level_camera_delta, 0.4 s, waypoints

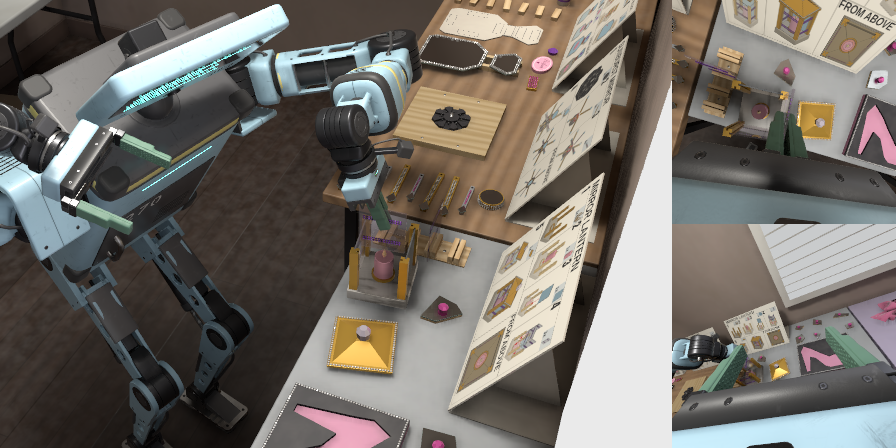R -265 716 839, 91 32 -25, -31 17 -93, 110. L 85 983 1069, 36 93 -11, -27 -1 -96, 4. Base. Camera 1196, 0 68 73, 100 0 0

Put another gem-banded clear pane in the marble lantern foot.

R500500500 L499514498500501500496 B500500501
